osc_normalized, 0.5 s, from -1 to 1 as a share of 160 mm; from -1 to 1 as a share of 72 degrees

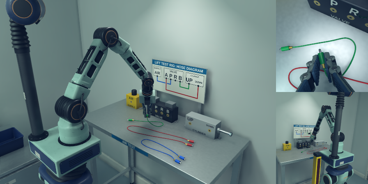R 565 27 83, 25 23 -94, 66 -75 0, 12. Base. Camera -440 -867 738, 67 65 -35, 69 -72 -2

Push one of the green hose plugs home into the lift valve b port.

[0.218, -0.240, -0.088, -0.002, -0.001, -0.473, 1.00, 0.000, 0.000, 0.000]
